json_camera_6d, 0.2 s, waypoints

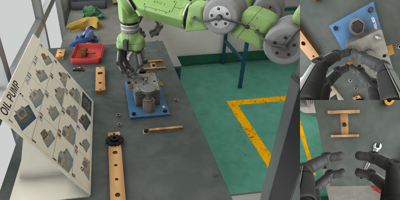R -11 -272 1339, 1 84 54, -99 9 -11, 18, tips 18 -17 131, 18 17 130, -18 17 130, -18 -17 130. L -62 -97 1101, 1 84 54, 94 17 -29, 0, tips 19 8 145, 18 -6 145, -18 -6 146, -18 4 145. Base. Camera 606, -2 -84 -54
{"right": {"position": [-0.011, -0.272, 1.339], "rotation": [0.135, 0.534, -0.835, -0.991, 0.085, -0.105], "gripper": 0.018, "thumb": [0.018, -0.017, 0.131], "index": [0.018, 0.017, 0.130], "middle": [-0.018, 0.017, 0.130], "ring": [-0.018, -0.017, 0.130]}, "left": {"position": [-0.062, -0.097, 1.101], "rotation": [0.335, -0.515, 0.789, 0.942, 0.171, -0.289], "gripper": 0.000, "thumb": [0.019, 0.008, 0.145], "index": [0.018, -0.006, 0.145], "middle": [-0.018, -0.006, 0.146], "ring": [-0.018, 0.004, 0.145]}, "base": [0.000, 0.000, 0.000]}

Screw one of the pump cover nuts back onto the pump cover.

{"right": {"position": [-0.011, -0.272, 1.340], "rotation": [0.135, 0.534, -0.835, -0.991, 0.085, -0.105], "gripper": 0.018, "thumb": [0.018, -0.017, 0.131], "index": [0.018, 0.016, 0.130], "middle": [-0.018, 0.017, 0.131], "ring": [-0.018, -0.016, 0.131]}, "left": {"position": [-0.068, -0.099, 1.106], "rotation": [0.690, -0.395, 0.607, 0.724, 0.367, -0.584], "gripper": 0.000, "thumb": [0.019, -0.010, 0.135], "index": [0.018, 0.019, 0.129], "middle": [-0.018, 0.022, 0.128], "ring": [-0.018, -0.024, 0.126]}, "base": [0.000, 0.000, 0.000]}
